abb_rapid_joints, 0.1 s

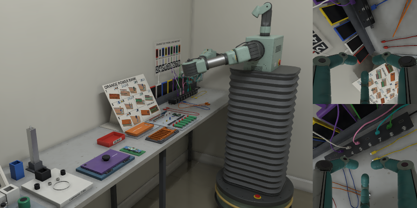R joints 64 31 -68 107 84 -109 -112, 566 -116 153, 42 8 -91, -74 -54 -39, 30, tips 0 -23 133, 20 11 133, -19 12 133. L joints 71 39 -80 134 75 -125 132, 517 158 219, 71 5 -71, -70 -5 -71, 36, tips 0 26 133, 22 -13 132, -22 -13 132. Torso joints 385. Base. Camera -487 2041 679, 53 -80 -29, -84 -55 0
T_ROB_R: MoveAbsJ [63.7,30.8,-67.6,106.8,83.9,-109.1,-112.4], vmax, fine, tool0;
T_ROB_R: g_MoveTo 29.8;
T_ROB_R: Set_thumb [0.0,-23.4,132.8];
T_ROB_R: Set_index [19.5,11.3,132.9];
T_ROB_R: Set_middle [-19.4,11.8,133.1];
T_ROB_L: MoveAbsJ [70.7,39.1,-80.1,133.7,75.2,-124.8,132.3], vmax, fine, tool0;
T_ROB_L: g_MoveTo 35.6;
T_ROB_L: Set_thumb [0.0,25.7,132.6];
T_ROB_L: Set_index [22.3,-13.3,132.4];
T_ROB_L: Set_middle [-22.2,-12.9,132.2];
Set_torso [385.1];
Set_base [0.0,0.0,0.0];

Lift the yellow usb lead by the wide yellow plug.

T_ROB_R: MoveAbsJ [63.9,29.9,-69.6,101.8,87.0,-107.9,-136.5], vmax, fine, tool0;
T_ROB_R: g_MoveTo 29.5;
T_ROB_R: Set_thumb [0.0,-23.4,132.7];
T_ROB_R: Set_index [19.6,11.4,132.8];
T_ROB_R: Set_middle [-19.0,11.5,133.0];
T_ROB_L: MoveAbsJ [71.1,40.7,-78.3,133.1,73.0,-120.5,125.8], vmax, fine, tool0;
T_ROB_L: g_MoveTo 35.7;
T_ROB_L: Set_thumb [0.0,25.8,132.6];
T_ROB_L: Set_index [22.3,-13.4,132.3];
T_ROB_L: Set_middle [-22.3,-13.1,132.2];
Set_base [0.2,0.0,0.0];
